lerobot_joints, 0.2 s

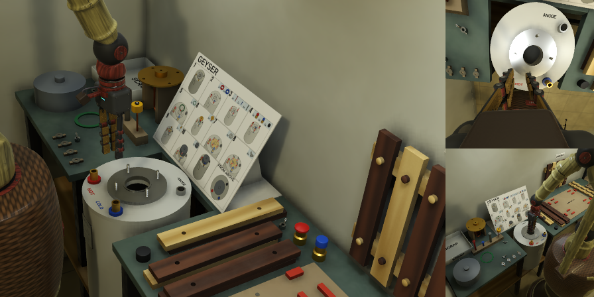R joints -17 -6 40 121 -2 26 4, 370 101 132, 0 -2 -100, 26 -97 2, 29. Torso joints 266. Base. Camera 5 -1181 986, 40 75 -54, 90 -43 7
{"j1.pos": -17.2, "j2.pos": -6.3, "j3.pos": 39.6, "j4.pos": 120.5, "j5.pos": -2.3, "j6.pos": 26.4, "j7.pos": 4.1, "grip.pos": 22, "t1.pos": 266.4, "forward.pos": 0.0, "left.pos": 0.0, "turn_left.pos": 0.0}

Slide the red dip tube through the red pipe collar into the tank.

{"j1.pos": -23.8, "j2.pos": -3.5, "j3.pos": 38.0, "j4.pos": 116.3, "j5.pos": -0.4, "j6.pos": 29.3, "j7.pos": 9.1, "grip.pos": 22, "t1.pos": 266.4, "forward.pos": 0.0, "left.pos": 0.0, "turn_left.pos": 0.0}
